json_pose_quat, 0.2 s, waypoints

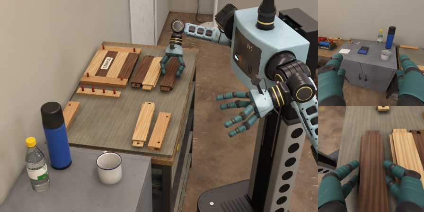R 254 -419 43, 35 55 -76, 85 -53 0, 48, tips 19 -32 131, 19 32 131, -19 35 131, -19 -35 131. L 386 373 408, 90 -24 -38, -27 -96 -4, 112, tips 19 66 131, 19 -66 131, -19 -66 131, -19 66 131. Base. Camera 906 1286 1222, -26 -75 -60, -94 33 -1
{"right": {"position": [0.254, -0.419, 0.043], "rotation": [0.167, -0.822, -0.453, -0.302], "gripper": 0.048, "thumb": [0.019, -0.032, 0.131], "index": [0.019, 0.032, 0.131], "middle": [-0.019, 0.035, 0.131], "ring": [-0.019, -0.035, 0.131]}, "left": {"position": [0.386, 0.373, 0.408], "rotation": [0.061, 0.820, -0.123, 0.555], "gripper": 0.112, "thumb": [0.019, 0.066, 0.131], "index": [0.019, -0.066, 0.131], "middle": [-0.019, -0.066, 0.131], "ring": [-0.019, 0.066, 0.131]}, "base": [0.000, 0.000, 0.000]}

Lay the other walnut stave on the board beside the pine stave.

{"right": {"position": [0.253, -0.419, 0.043], "rotation": [0.166, -0.823, -0.453, -0.301], "gripper": 0.049, "index": [0.019, 0.033, 0.131], "middle": [-0.019, 0.009, 0.125], "ring": [-0.019, -0.005, 0.123]}}
